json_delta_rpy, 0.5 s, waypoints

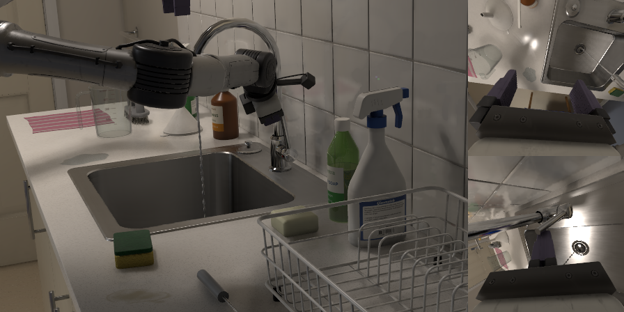R 685 -95 1054, 40 53 -75, -3 -81 -59, 0. L 583 251 1276, 0 0 -100, 0 -100 0, 94. Base. Camera 62 -1651 1432, 31 91 -27, 94 -34 -6

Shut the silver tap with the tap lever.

{"right": {"position": {"x": 18.6, "y": -1.1, "z": 0.0}, "rotation": {"roll": -0.1, "pitch": -0.2, "yaw": -0.2}}, "left": {"position": {"x": 0.5, "y": 0.0, "z": 0.3}}}
